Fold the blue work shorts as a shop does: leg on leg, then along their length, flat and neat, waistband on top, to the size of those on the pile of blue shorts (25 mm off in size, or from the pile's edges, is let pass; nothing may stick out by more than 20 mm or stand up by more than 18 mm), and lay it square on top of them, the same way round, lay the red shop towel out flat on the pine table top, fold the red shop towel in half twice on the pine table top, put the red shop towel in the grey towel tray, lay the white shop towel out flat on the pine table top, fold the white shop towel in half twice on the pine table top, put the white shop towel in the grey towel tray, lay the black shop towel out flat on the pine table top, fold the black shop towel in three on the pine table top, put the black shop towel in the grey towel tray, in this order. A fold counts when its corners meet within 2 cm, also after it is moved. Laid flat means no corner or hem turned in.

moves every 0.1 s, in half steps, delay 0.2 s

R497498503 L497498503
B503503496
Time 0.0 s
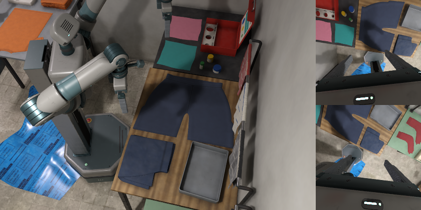C557 R468761425500600500508500400128e397721387 L513769544500600500509500400128e445718593

B512511484
B524521468
B535530454
B542536445
B546539441
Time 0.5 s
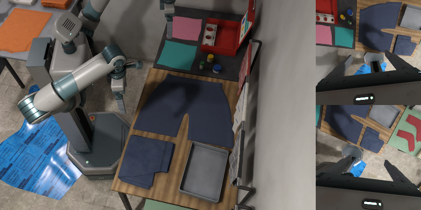C557 R467761425500600501501501400128e395720394 L521768540501600501501501400128e459718595

B546538440
B542534445
B534528454
B523520469
B511510484
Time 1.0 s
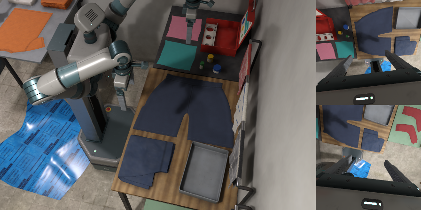C557 R471761428500600500481500402128e391721410 L547769530500600500481500402128e495718595

hold
hold
hold
hold
hold
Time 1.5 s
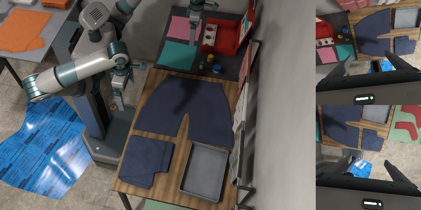C557 R469760427501600500478500402128e391721412 L548768527501600500478500402128e499718595

hold
hold
hold
hold
hold
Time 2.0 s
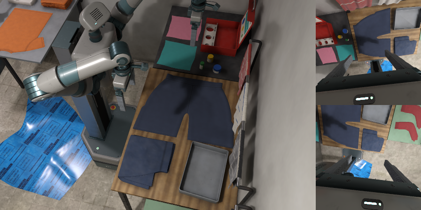C557 R471761428500600500478500402128e391721413 L549769527500600500478500402128e499718595

hold
hold
hold
E513502
E536507
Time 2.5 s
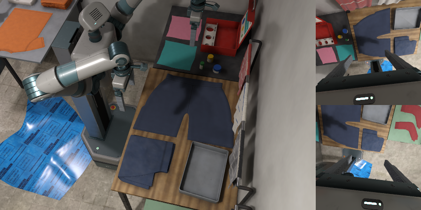C557 R471761428500600500478500402128e391721413 L549769527500600500478500402128e499718595

E557511
E562512
E546508
hold
hold
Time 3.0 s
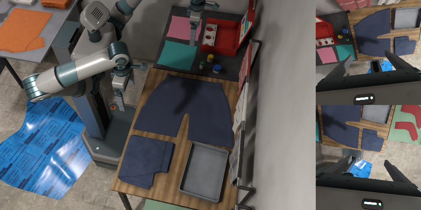C557 R470761428500600500478500402128e391721413 L549768527500600500478500402128e499718595

hold
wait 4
L498500501
L497504497496498501500
L497510491493494504500
L496518482489492506500
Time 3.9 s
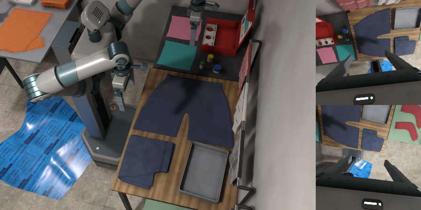C557 R470761428500600500478500402128e391721413 L549769527500600500479500402128e499718595

L496526474486488509500
L495532466481484513500
L491538459476480516500
L490542451473476520500
L486544444470470525500
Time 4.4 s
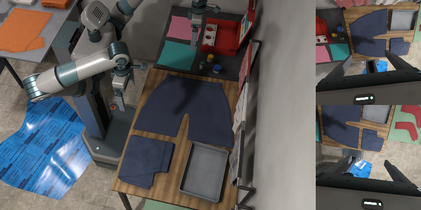C557 R471761428500600500478500402128e391721413 L548773522495599491486491401128e503721596

L484544438468466530500e550548524
L480542433468460536500e554554529
L481538428465456541500e557560532
L478532427466450549500e556564534
L479526425464446556500e555570539
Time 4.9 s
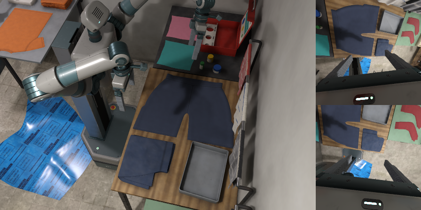C557 R470761428500600500478500402128e391721413 L546783509480593468513470406128e513730602

R497498503 L482518426464440564500e556576541
L488510430467436572500e554582543
L498502435470434581500e553588546
L508496442471432590500e552594548
L519494449473430597500e549600551
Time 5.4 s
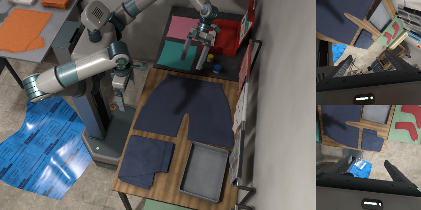C557 R470761428500600500478500402128e391721412 L542788493466569436563466430128e523745610

L534494462476428605500e542604558
L549496475481428614500e536608560
L564502489483428621500e531610561
L577516504485430627500e525616563
L586530518484432632500
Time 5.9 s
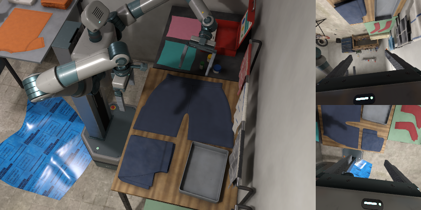C557 R471761428500600500478500402128e391721412 L548787483470530410595520475128e531765622

L595550534486434635500
L598572548487434639500e502610565
L597596563488434643500e496612564
L588618576488436643500
L579636588488436643500
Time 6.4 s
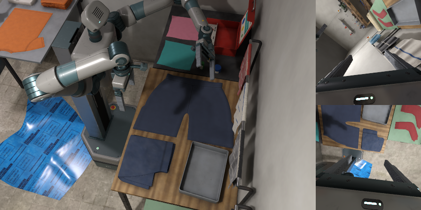C557 R471761428500600500478500402128e391721412 L567797488502506400541591506128e533787635

L565652594489434640500e478596560
L551658597491434633500e476578550
L537650593496434621500e479558539
L524632585500434609500e485534526
L513610578504436596500
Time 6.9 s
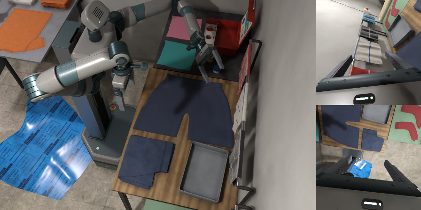C557 R471761428500600500478500402128e391721412 L582826506537520409443582494128e528806648

L503592573507440586500
L492580572509440577500
L481574576512442574500
L467570578512440570500
L457564581512442568500
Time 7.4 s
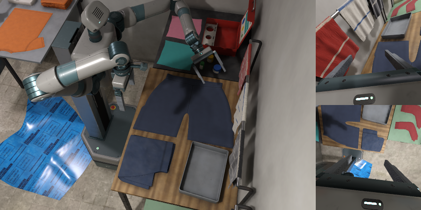C557 R471761428500600500478500402128e391721413 L585848522550552431414532461128e527808650

L447560583512442561500
L442554585514444556500
L437548584515448552500e499498498
L434540581518450547500
L433532577518454542500
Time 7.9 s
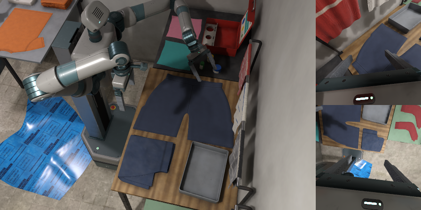C557 R471761428500600500478500402128e391721413 L575861539544579457430499428128e527806651

L433524573519458538500e501500497
L438518569518462534500e500500500
L443514563518466528500e500502500
L447510557516470524500
L452504552515474520500
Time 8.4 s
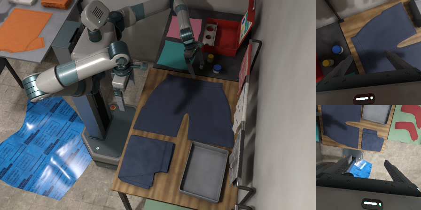C557 R470761428500600500478500402128e391721413 L562867554529593479458493410128e526806652

L458502545514478516500e501504496
L466500537513482513500
L471500528510486511500
L480500521509490508500
L485498513506492504500
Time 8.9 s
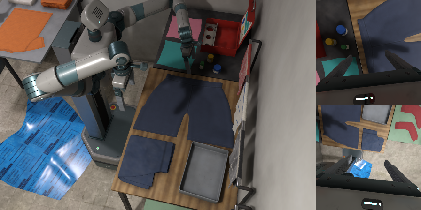C557 R471760428500600500478500402128e391720412 L554868564519598493475498403128e526806652

hold
L497498503
hold
hold
hold
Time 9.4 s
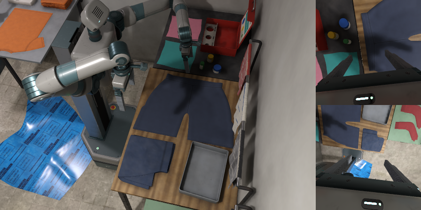C557 R471761428500600500478500402128e391720412 L552868566517598497479500402128e526805652

L498498501
L496496501
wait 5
R499500503502504499500
R501504502505506496500
R501506504509510495500
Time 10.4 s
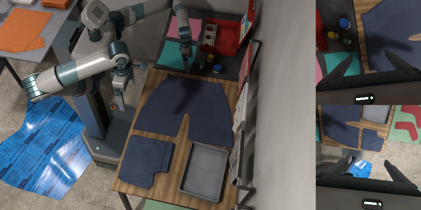C557 R471761428500600500478500403128e391720412 L551868566517598497479500402128e526805652

R504510505513514494500
R506512506516520492500
R509514510522524491500
R510514511526528489500
R513514513530532488500e480532477
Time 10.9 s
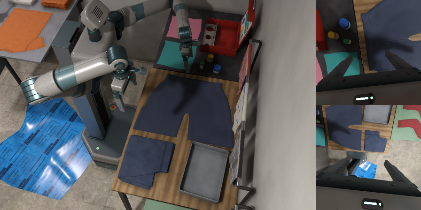C557 R472763429505599510467511406128e389723409 L551868566517598497479500402128e526805652

R517514513534538489500
R520514517539542489500
R523510520544546492500
R528508520551548494500
R530504520556550496500
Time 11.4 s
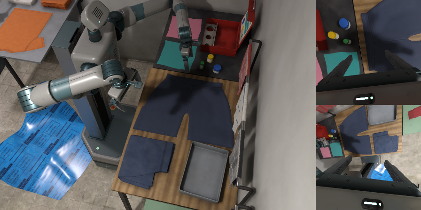C557 R476766432518593531446535424128e384731403 L551868566517598497479500402128e526806652

R533500518561554499500
R537494517566556501500
R541490516571558506500
R545484515577558510500
R547478510583556517500
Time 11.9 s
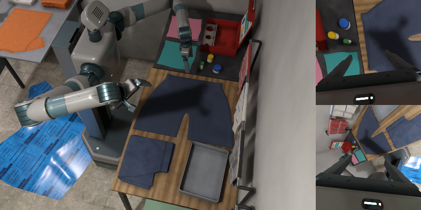C557 R484766435536574558425559471128e379743395 L551868566517598497479500402128e526806652

R550474505589554521500e491582454
R553470495595554527500e497590453
R557470488602550534500e501594453
R561470480607546538500e506594456
R565474472611542543500e512596458
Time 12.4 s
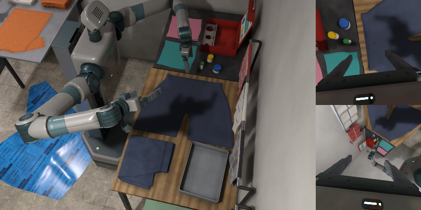C557 R495762435554536576418541539128e376760386 L551868566517598497479500402128e526806652

R567480467615536548500e518598460
R572490462619532555500e525600462
R575500460621524559500e532600464
R581514459624520562500e542600467
R584530462625514566500e549596471
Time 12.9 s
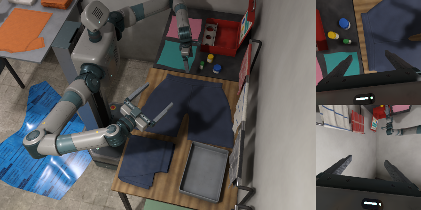C557 R509758428569495572431465563128e379780378 L551868566517598497479500402128e526806652

R590546466626508570500e554596474
R591562476625502572500e564592477
R594580490624498575500
R594596505622496578500
R592610522619494581500
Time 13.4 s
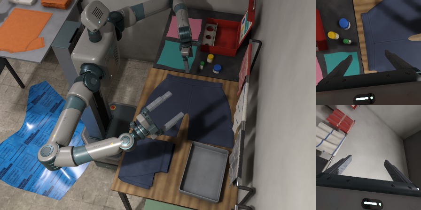C557 R528768421581475553469405502128e390799373 L551868566517598497479500402128e526806652

R587622541615494582500
R581632560612492583500
R576644576607494587500
R569656589599496589500
R559660594585502592500e602542510
